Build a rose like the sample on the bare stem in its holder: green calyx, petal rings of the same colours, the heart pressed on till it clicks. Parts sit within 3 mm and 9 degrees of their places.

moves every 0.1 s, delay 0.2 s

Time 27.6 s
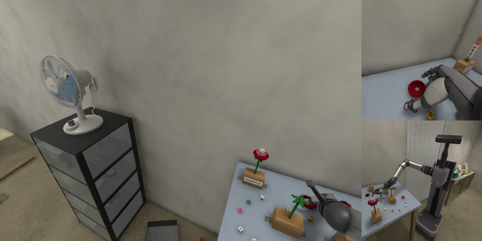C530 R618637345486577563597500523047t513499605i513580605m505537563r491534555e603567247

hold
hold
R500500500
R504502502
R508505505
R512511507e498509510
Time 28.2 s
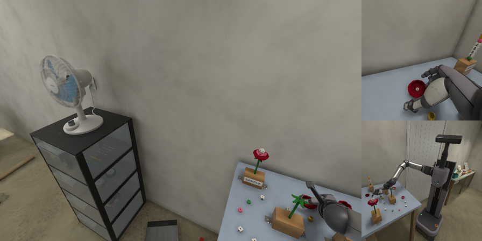C530 R619639345486576563597500523047t513499605i513580605m505537563r491534555e603567248

R513517508e499516509
R510520506e500520508
R506518503t500503500i500496500e500516505
R503513501t500504500i500495500e500512504
R501508500t500504500i500495500
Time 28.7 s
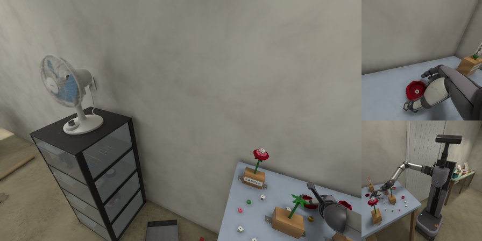C530 R623645348485576563597500523046t513499605i513579605m505537563r491534555e602572251

Rt500504500i500495500
Rt500503500i500495500
Rt500503500i500495500
Rt500503500i500495500
Rt500502500i500497500m500500499
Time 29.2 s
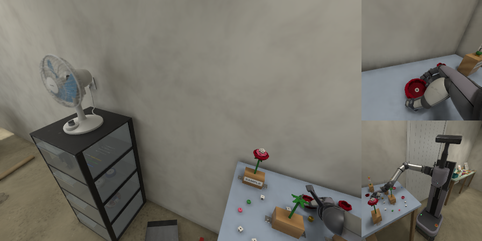C530 R624647348486576563597500523037t513504605i513572605m505537563r491534555e602574252

Rt500506500i501493500m500500498r500500498
Rt500511500i501489500m500500497
R498496499m500500497r500500498
R497490499500500501500t500512500i500488499m500500497r500500498
R496481497m500500497r500500498
R495471494r500500498
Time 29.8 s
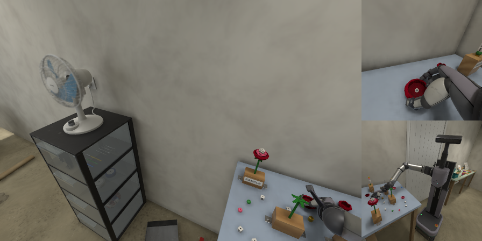C530 R623646348485576563597500523035t513505605i513570606m505537559r491534553e602573251

R491462487500499500500t501512499m500500497r500500498
R486454479
R480449471m500500498r500500498
R475446465500498500500m500500498r500501498
R470445461
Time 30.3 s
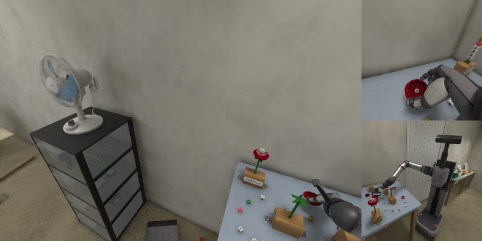C530 R620632342485576563597500523035t513506605i512569606m505537555r491534550e605569240

R467446459500496500500
R465447458499495500500m500501499r500501498
R465448458499493500500
R464448458500492500500e495549464
R464451458500490500500e493540471
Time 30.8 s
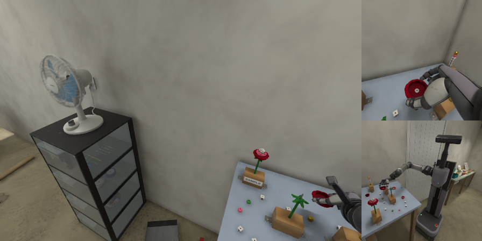C530 R608611327482576562596500527035t513506604i512569606m505538553r491536547e608581219

R468459464500488500500e493530478
R473471472500486500500
R481486485499487500500
R488499496500488500500
R494506503
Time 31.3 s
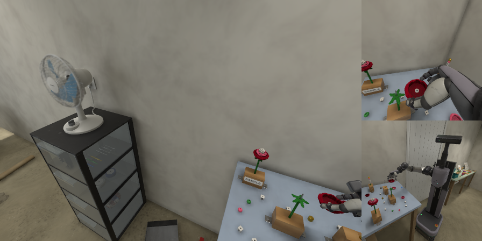C530 R596597314472576559591501542036t513506604i512569606m505538553r491536547e605593211

R498509505500495500500
R499507505
R500505503
hold
hold
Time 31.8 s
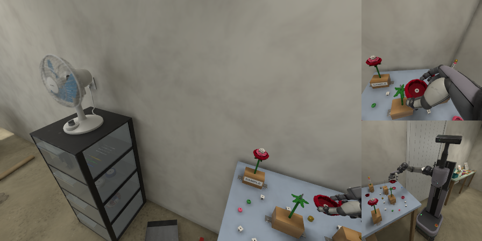C530 R595599315468576557587500549036t513506604i512569606m505538553r491536547e605594210

R499500501
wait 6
R499500501
Rt499512500
hold
hold
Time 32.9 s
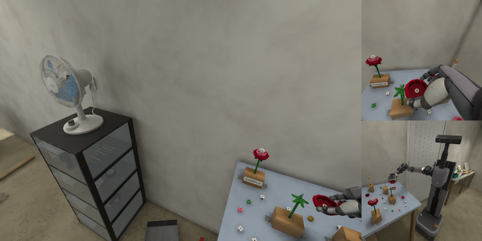C530 R595600315468576557587501549036t513506605i512569606m505538553r491536547e605594210

hold
hold
R494499512500500499500
R489499522
R485500530501500498500t502512500
R484502530
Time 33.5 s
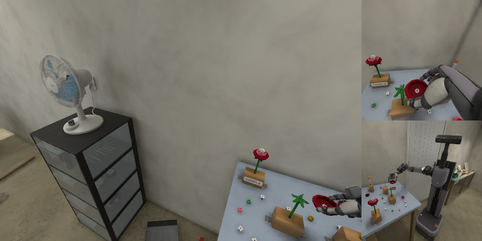C530 R595600317468576557587500549035t512506605i512569606m505538553r491536547e606590212

R487503524502500498500
R491503516
R495504509
R497504504
R498505501
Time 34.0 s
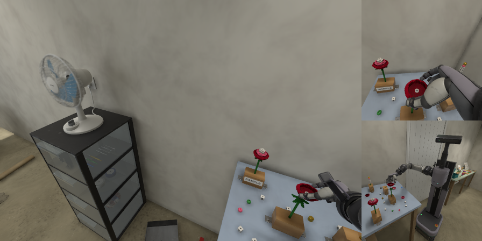C530 R590600326470576558587498548035t513506605i512569606m505538553r491536547e608579219

R499506500
R499509500
R499511500
R499513500
R499513500
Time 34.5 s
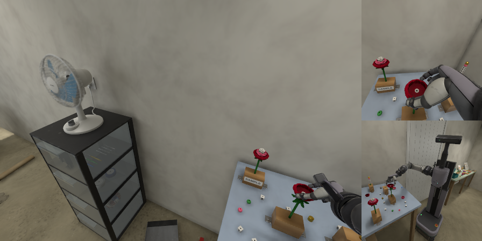C530 R590603327470576558587498548035t513506605i512569606m505538553r491536547e608579219

R499510500
R499505500
hold
hold
hold
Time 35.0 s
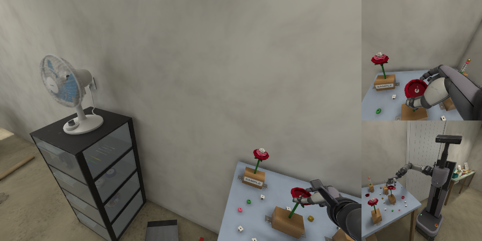C530 R590607327470576558587497549035t513506605i512569606m505538553r491536547e608580219

R499500500t500506500i501494500
Rt500501500i500499500
Rt500499500i500502500
R499500500t500497500i500503500
Rt500496500i500503500
Rt500493500i500508500m500499502r500499502
Rt500496500m500499505r500499504
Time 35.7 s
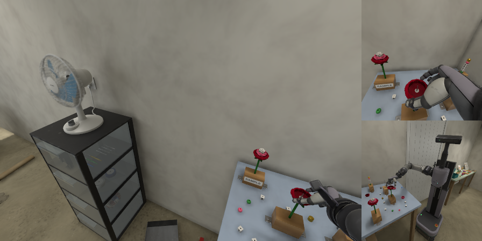C530 R590608327470576558587497549040t513503605i512572606m505538553r491536547e608580219

Rm500498506r500499504
Rm500499506r500499505
Rm500500504r500499505
R500495499m500501503
R501490496
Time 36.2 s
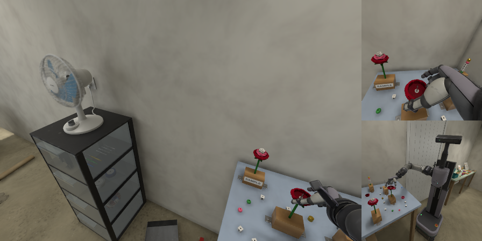C530 R590608327470576558587498549047t513498605i512580606m505536560r492534552e608580219

R502484488500498500500r500500501
R503482479501496501500t500502500i500498500
R501489466501490501500t500510500i500491500
R497499455502485502500t500502500i500497500
R491515452503482503500
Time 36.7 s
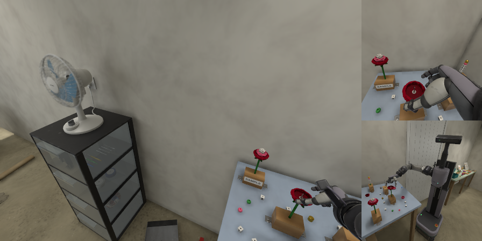C530 R591603323468575558586498550045t513500605i512578606m505537562r492534555e606588213

R486530454503480504500t500502500i500497500
R482541460504480504500t500502500i500497500
R480547465503480504500e457541457
R476550470503481504500t500502500i500498500e459531462
R473550474503483503500e466516465
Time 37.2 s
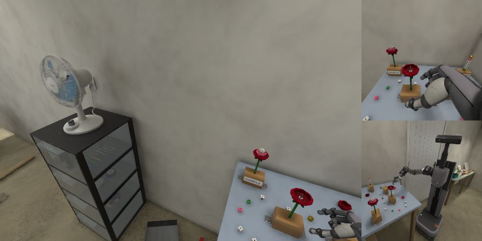C530 R586612306451571551572499570038t513504605i512572606m505537562r491534555e593611195

R471546480502487503500e478499469
R472541486501492502500t500502500e491485475
R478534493e498485485
R484528499500498501500t500502500
R490520503i500497500
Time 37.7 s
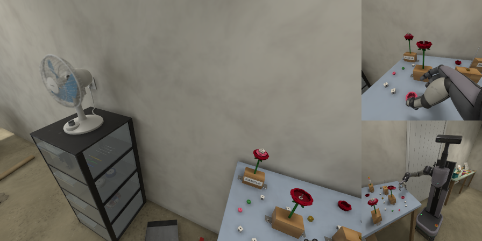C530 R576630297440568543557499582035t513507605i512571606m505537562r491534555e585612184

R495514505t500500499i500499500
R498508504t500501500i500498500
R499504503t501506499i501494499m500500499r500500499
Rt500501500i500501500m500500501r501500500
Rt500499500i500503500r500500501
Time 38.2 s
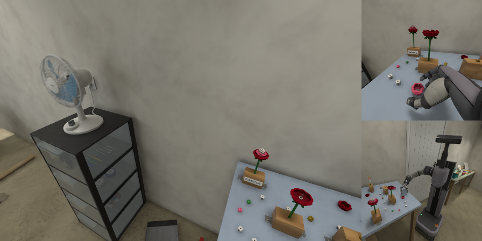C530 R573637297439567542556500583032t513508605i512568606m505537562r491534555e585612185

Rm500500501r500500501
hold
hold
R500502506
R501505512
R503512517
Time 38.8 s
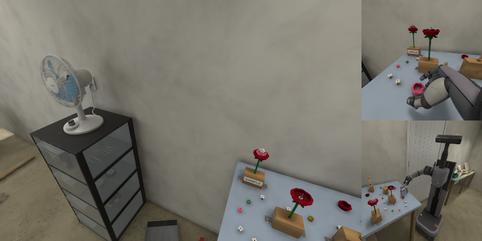C530 R573637298439567542556500583032t513509605i513570605m505537563r492534556e586612185

R503517518499499500500
R502520514
R501518509t500505500i500496500
R500514505t500506500
R499509502i500495500
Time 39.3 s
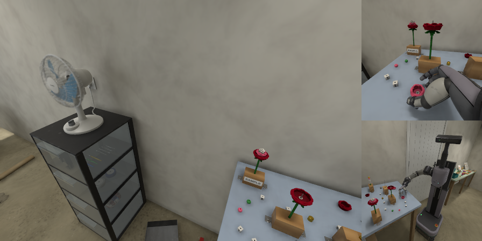C530 R574643303438567541556501583032t513509605i513570606m505537563r492534556e590612191

Rt500504500i500495500
Rt500504500i500495500
Rt500504500i500494500
Rt500504500i500494500
Rt500503499i500496499m500500499r500500499
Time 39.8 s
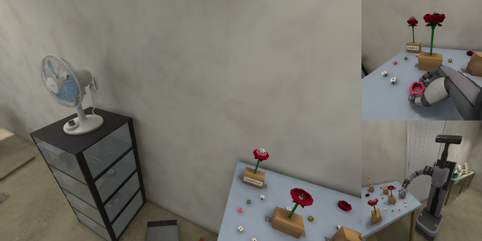C530 R574646304438567541556501583022t513516605i513563606m505537563r492534556e590613191

Rt500506499i501494499m500500497r500500497
Rt500507499
R499496500t500509499i501492499m500500497
R500491500501501500500m500500497r500500498
R500482500i500491498r500500498
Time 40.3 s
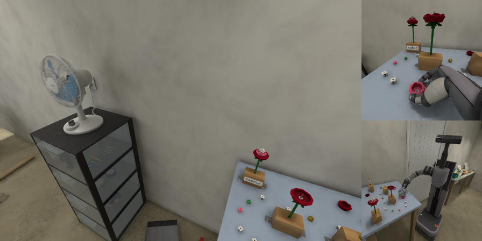C530 R574645304438567541556501583020t513517605i513561606m505537560r492534553e590613191

R501473501501502500500t500509498m500500497r500500498e499500498
R505462502500504499500i501491498r500500498
R509453502500507499500m500500498r500500498
R514444503500510500500t501510498m500500498r500500498
R517439503500512500500i501491498m500500498r500501498e507497508
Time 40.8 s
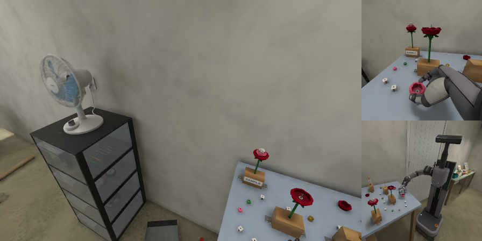C530 R576635304440567544559500581019t513517604i513560605m505537556r492534550e590612191

R520436505500513500500e511495513
R522436506500513500500i501490498m500501498r500501499
R524436508500514500500r500501499
R525439512500515500500t501511498
R526448517500515500500r500501499
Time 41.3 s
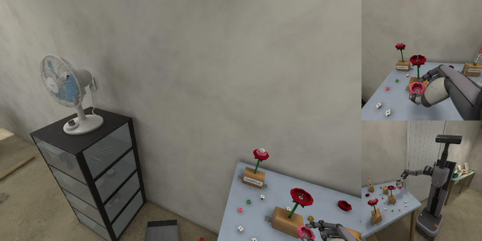C530 R584611306448567553572500570020t513517604i513560605m505538553r492535548e594609196

R525461522500514500500
R521478524500512500500i501489498
R516492524500509499500
R510501519t501512498
R506505514
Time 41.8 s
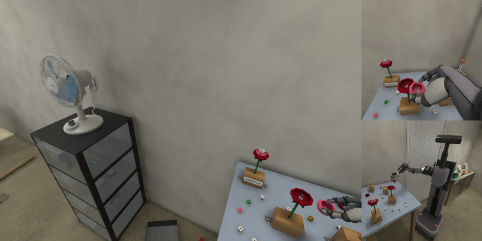C530 R593597314458567561583501556020t513517604i512560605m505538553r492536547e602598205

R502505508501501500500
R501504504i502488497
R499502502
hold
hold
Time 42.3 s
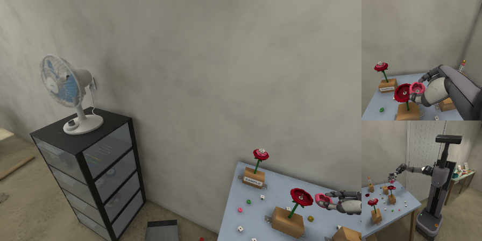C530 R595598317460567562584500554019t513517605i513560605m505538553r492536547e604596207

hold
R494500509
R489500518
R485501524499500499500
R484502524
R487503519
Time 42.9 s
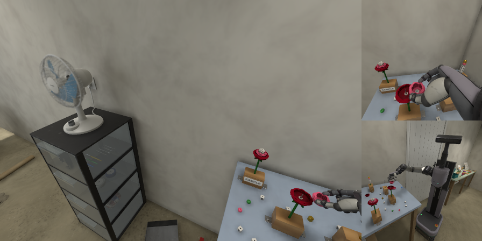C530 R593599321460567562584500554020t513517605i513560605m505538553r492536547e605592210

R491503513
R495504507
R497504503
R498505501
R499506500
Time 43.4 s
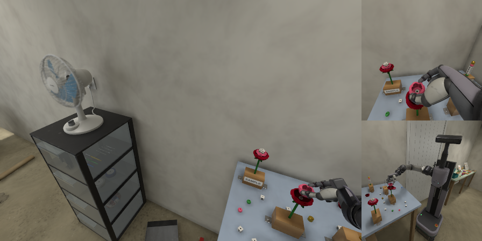C530 R590600327460568562584500554020t513517605i513560605m505538553r492536547e607585215

R499509500
R499511500
R499510500
R499508500
hold
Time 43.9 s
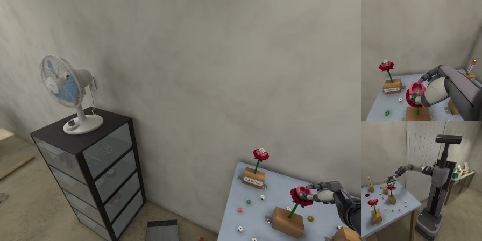C530 R590603327460568562584500554020t513517605i513560605m505538553r492536547e607586214

hold
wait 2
Rt501510498i501492498
R499498500t500503500i500497500
Rt500499500i500501500
Rt500498500i500502500
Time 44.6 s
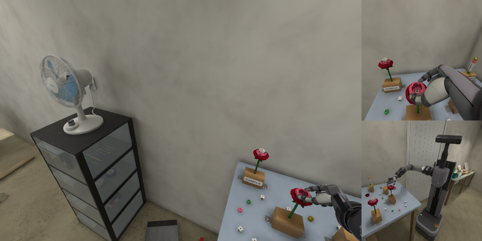C530 R590605327460568562584500554020t513517605i513561605m505538553r492536547e607586214

Rt500497500i500503500
Rt500496500i500504500
Rt500496500i500505500m500499504r500499504
Rm500498506r500498505
Rm500499507r500498506
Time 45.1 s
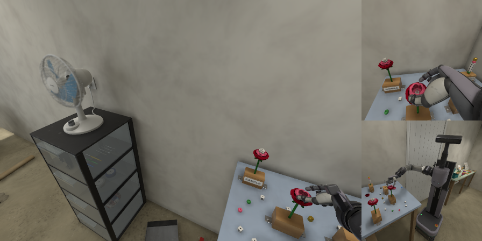C530 R590605327460568562584500554027t513512605i513566605m505538553r492536548e607586214

R499499500m500500505r500499504
R500495499m500500504r500500503
R502491496499501500500r500500502
R509487489500502501500
R517486481500504501500t500505500i500496500r500500501
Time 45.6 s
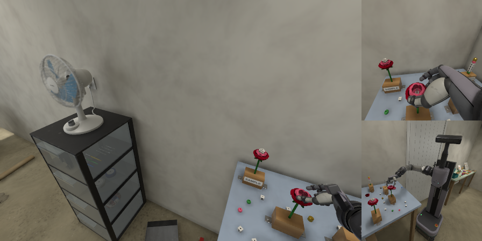C530 R590604326460568562584500554029t513511605i513567605m505536562r492534555e607586214

R529492471501508501500i500495500
R539501464502512501500t500505500i500495500
R545513461503515501500
R548522461503516501500t500507499i500493499m500500499r500500499
R548529463503516501500t500502500i500498500m500501500r499500500e472540468
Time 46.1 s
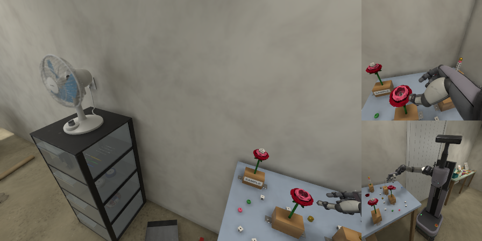C530 R602602316466566567590500545021t513516605i513562605m505536562r492534555e602599205

R548533466503516501500i500501500r500500501e472535472
R549535470503516501500t500498500m500500501r500500501e474529477
R550535473503516501500e478523482
R552535477503516501500e482518489
R554535481503516500500e487515495
